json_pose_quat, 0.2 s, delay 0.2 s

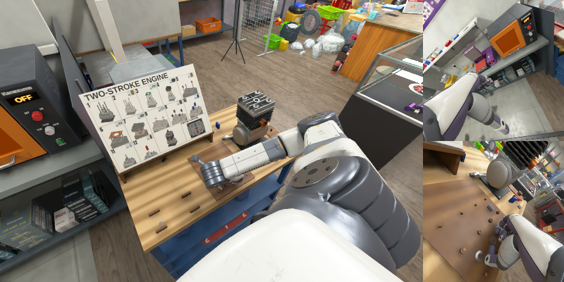R 355 -389 2, 1 -2 -100, 6 -100 2, 16, tips 17 25 106, 17 68 108, 6 43 74, -10 40 66, -22 39 60. L 394 467 515, 0 0 -100, -100 0 0, 96, tips 15 12 123, 21 -106 124, 4 -106 125, -13 -107 122, -28 -104 102. Base. Head -44 47. Camera 107 -55 686, 49 -48 -73, -70 -72 0
{"right": {"position": [0.355, -0.389, 0.002], "rotation": [0.010, 0.999, 0.031, 0.003], "gripper": 0.016, "thumb": [0.017, 0.025, 0.106], "index": [0.017, 0.068, 0.108], "middle": [0.006, 0.043, 0.074], "ring": [-0.010, 0.040, 0.066], "little": [-0.022, 0.039, 0.060]}, "left": {"position": [0.394, 0.467, 0.515], "rotation": [0.000, -0.707, 0.707, 0.000], "gripper": 0.096, "thumb": [0.015, 0.012, 0.123], "index": [0.021, -0.106, 0.124], "middle": [0.004, -0.106, 0.125], "ring": [-0.013, -0.107, 0.122], "little": [-0.028, -0.104, 0.102]}, "base": [0.000, 0.000, 0.000], "head": [-0.770, 0.819]}

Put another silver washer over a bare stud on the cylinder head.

{"right": {"position": [0.355, -0.389, 0.001], "gripper": 0.008, "thumb": [0.018, 0.030, 0.106], "index": [0.017, 0.062, 0.108], "middle": [0.006, 0.044, 0.073]}}
